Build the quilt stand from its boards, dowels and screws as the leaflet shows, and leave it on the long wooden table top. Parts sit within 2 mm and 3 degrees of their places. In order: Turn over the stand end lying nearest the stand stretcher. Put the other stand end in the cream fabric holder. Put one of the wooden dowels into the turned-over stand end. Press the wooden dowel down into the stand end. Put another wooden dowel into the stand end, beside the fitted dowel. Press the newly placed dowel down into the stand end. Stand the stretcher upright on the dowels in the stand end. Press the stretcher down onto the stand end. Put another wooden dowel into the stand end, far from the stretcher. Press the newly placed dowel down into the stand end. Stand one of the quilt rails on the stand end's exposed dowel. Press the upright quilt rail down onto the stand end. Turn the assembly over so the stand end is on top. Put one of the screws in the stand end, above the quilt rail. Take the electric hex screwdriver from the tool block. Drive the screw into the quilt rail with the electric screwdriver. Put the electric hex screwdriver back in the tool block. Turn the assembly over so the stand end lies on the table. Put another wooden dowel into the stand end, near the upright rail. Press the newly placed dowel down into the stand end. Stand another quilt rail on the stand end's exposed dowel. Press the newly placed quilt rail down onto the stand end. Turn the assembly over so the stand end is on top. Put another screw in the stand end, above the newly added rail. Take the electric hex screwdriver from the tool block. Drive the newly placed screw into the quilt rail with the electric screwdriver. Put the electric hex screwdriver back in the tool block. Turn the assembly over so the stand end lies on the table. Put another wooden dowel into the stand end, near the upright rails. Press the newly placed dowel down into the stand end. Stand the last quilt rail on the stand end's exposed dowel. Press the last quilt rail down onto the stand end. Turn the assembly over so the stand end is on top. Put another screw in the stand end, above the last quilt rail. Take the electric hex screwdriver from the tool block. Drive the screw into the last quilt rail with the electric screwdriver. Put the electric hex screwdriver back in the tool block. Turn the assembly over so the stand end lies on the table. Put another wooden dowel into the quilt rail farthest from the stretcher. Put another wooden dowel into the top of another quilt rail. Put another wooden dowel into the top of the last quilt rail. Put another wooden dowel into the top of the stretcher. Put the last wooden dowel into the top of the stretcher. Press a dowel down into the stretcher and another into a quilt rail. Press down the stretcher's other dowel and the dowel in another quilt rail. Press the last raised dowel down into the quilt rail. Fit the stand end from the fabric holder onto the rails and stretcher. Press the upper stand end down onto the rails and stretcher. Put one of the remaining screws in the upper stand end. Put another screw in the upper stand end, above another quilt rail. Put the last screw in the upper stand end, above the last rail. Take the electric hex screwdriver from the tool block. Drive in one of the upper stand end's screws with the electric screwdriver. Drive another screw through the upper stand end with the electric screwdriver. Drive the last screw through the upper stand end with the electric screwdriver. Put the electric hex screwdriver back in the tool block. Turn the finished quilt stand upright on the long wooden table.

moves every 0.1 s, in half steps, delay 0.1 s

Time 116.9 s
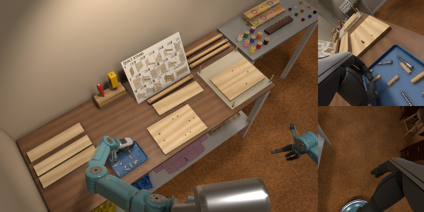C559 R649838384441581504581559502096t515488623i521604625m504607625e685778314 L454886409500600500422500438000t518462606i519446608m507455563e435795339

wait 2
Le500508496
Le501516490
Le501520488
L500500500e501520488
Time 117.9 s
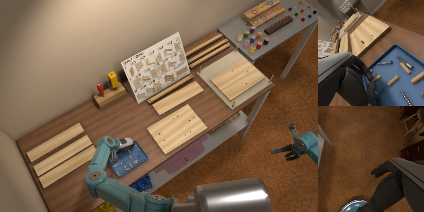C559 R649838384441581504581559502096t515488623i521604625m504607625e685778314 L454886409500600500421500438000t518462606i519446608m507455563e436803335

Le509528489
L500500502e511530489
L502500502e513532489
Le515534489
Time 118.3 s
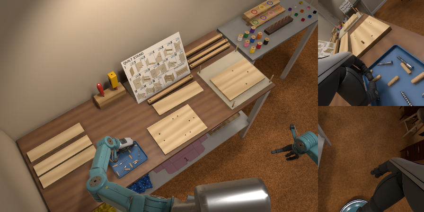C559 R649838384441581504581559502096t515488623i521604625m504607625e685778314 L454886409500600500422500438000t518462606i519446608m507455563e438809332

R492496497504498502500 L506498501504500504500e509528485
R476490494510492505500 L520496504509498513500e500514478
R455482488517484510500 L535494509516496521500e488498473
R435472482525476514500 L551490514526494530500e482490476
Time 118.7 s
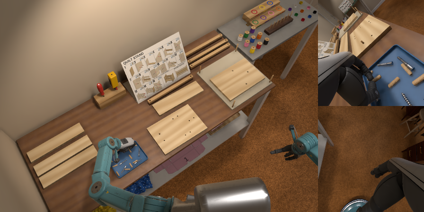C559 R645837383439579505579560508096t515488623i521604625m504607625e686778311 L457885410494600504422498437000t518462606i519446608m507455563e439812328

R423468479529472517500 L563490513529494533500t502491496i502512492
R423468479531472517500 L569488514531494533500
R423468479531472519500 L569490516531494533500
R418466479533470519500 L569490518535494537500
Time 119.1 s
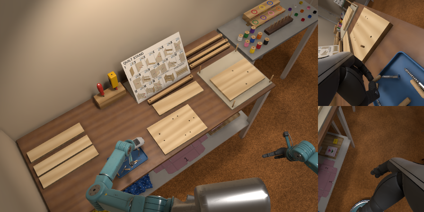C559 R630830379430571508568564536096t515488623i521604625m504607625e688778305 L469883413471593523426493433000t518463606i519446608m507455563e439815324

R412464478535470519500 L568488522537492539500
R410464478534468521500 L570488522539490541500
R408466478534466521500 L574488524538490543500
R417496481533470519500 L576490523538490545500
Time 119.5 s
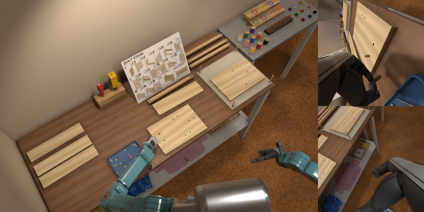C559 R611822374419558507548559564096t515488623i521604625m504607625e689780303 L482880418445573542432491427000t518463606i519446608m507455563e457833321

R429538484529476517500 L574492522540490546500
R441572487523480514500e489544509 L574492522540492546500
R447590487521480512500e485552511 L574494522536492545500
R451598488519482512500e481562510 L561506519529494535500
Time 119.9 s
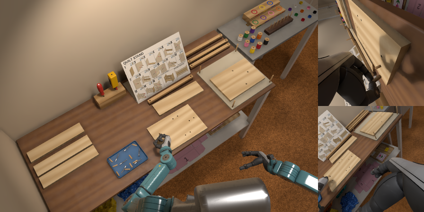C559 R596831371412548502529549582096t515488623i521604625m504607625e687788304 L497877423424539553441493420000t518463606i519446608m507455563e480842322

R451600488519484512500 L539520513520496524500
R449598488519484512500 L518526506511498513500
R449598488519482510500e460590495 L508524503
R451600488519482510500e453592488 L500518500
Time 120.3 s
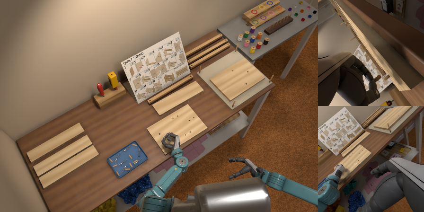C559 R585851368409540496514539591096t515488623i521604625m504607625e680805306 L504880425418520554444494417000t518463606i519446608m507455563e489843325

R451598488519484510500e447586491 L500508500500502500500
R451598490519484510500e445570505
R449598490519482510500e441556527
R449598492519484512500e438544547
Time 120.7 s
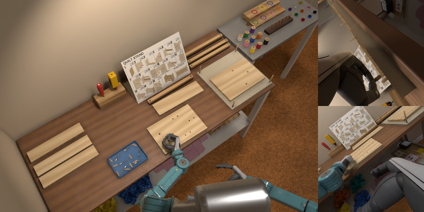C559 R574871365407535490499526597096t515488623i521604625m504607625e669820307 L504882425419520555443494418000t518463606i519446608m507455563e489843326

R451596492519484512500e427542552 Le496498506
R453598492519484510500e411542551
R451598490519482510500e396544545
R457586492517486508500e389544535
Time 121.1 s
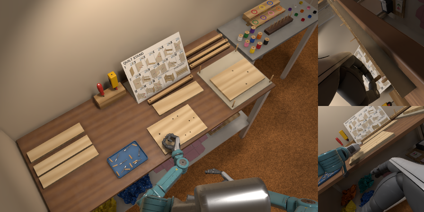C559 R563892362406528482484512598096t515488623i521604625m504607625e650829318 L504882426419520555443494418000t518463606i519446608m507455563e488843326

R464572493516488505500e390536521
R474552496512492503500e405528510
R482536498508494503500e428522500
Re460512497
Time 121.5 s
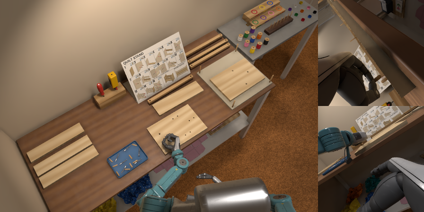C559 R556906361406526476475500597096t515488623i521604625m504607625e630836321 L504882426419520555443494418000t518463606i519446608m507455563e488843326

R500508500
R502502500 Lt501491496i503512491
hold
hold
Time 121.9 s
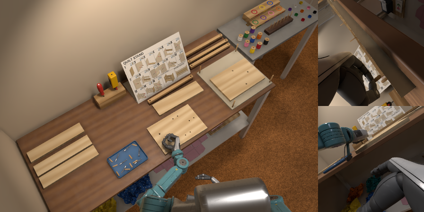C559 R555906360406526476475500597096t515488623i521604625m504607625e628836320 L504882425419520555443494418000t518463606i519446608m507455563e488843326

hold
hold
R502500502
hold
hold
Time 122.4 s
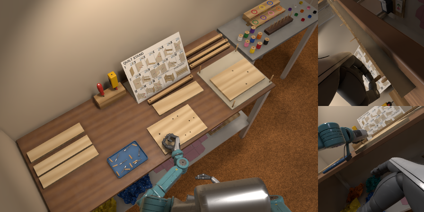C559 R556907361406526476475500597096t515488623i521604625m504607625e628836320 L504882426419520555443494418000t518463606i519446608m507455563e488843326

hold
L498504500498500498500
L498508500
L498506500498500498500
L500504500
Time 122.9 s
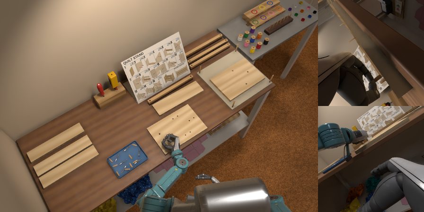C559 R556907361406526476475500597096t515488623i521604625m504607625e628836320 L504883425419522554443494418000t518463606i519446608m507455563e488843326

L500506500
L500510500
L502508500
L502506500
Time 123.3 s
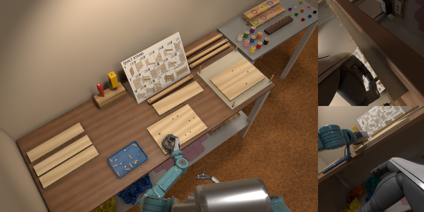C559 R556906361406526476475500597096t515488623i521604625m504607625e628836320 L504884425419522554443494418000t518463606i519447608m507455563e489843327

hold
hold
L502508500
L502512500
hold
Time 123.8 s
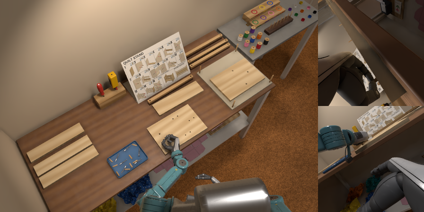C559 R556906361406526476475500597096t515488623i521604625m504607625e628836320 L504885425419522554443494418000t518463606i519447608m507455563e489843327

hold
hold
L500500502500500500500
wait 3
L500500500
hold
